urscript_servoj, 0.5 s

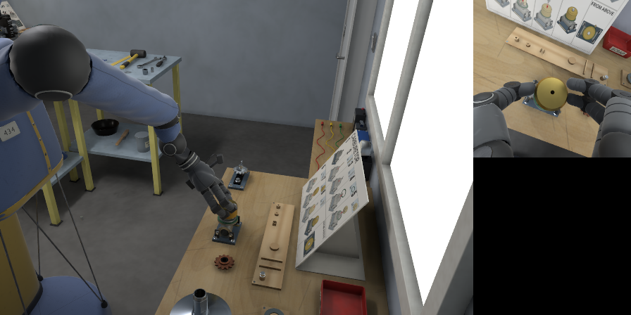R joints 119 19 -126 118 -57 -28 -101, 813 -31 103, 64 2 -77, 22 -96 16, 52, tips 0 -40 163, 15 33 160, -15 36 161. Torso joints 603. Base. Camera 943 -959 810, -11 86 -50, 99 14 2
servoj([2.0747, 0.3244, -2.2027, 2.0591, -0.9991, -0.4802, -1.7688])
rq_move(168)
set_thumb([0.000, -0.040, 0.163])
set_index([0.015, 0.033, 0.160])
set_middle([-0.015, 0.036, 0.161])
set_torso([0.603])
set_base([0.000, 0.000, 0.0000])

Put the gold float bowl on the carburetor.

servoj([2.0367, 0.3309, -2.1940, 2.0542, -1.0071, -0.5132, -1.7764])
rq_move(175)
set_thumb([0.000, -0.037, 0.163])
set_middle([-0.015, 0.033, 0.160])
set_base([0.000, 0.000, -0.0002])
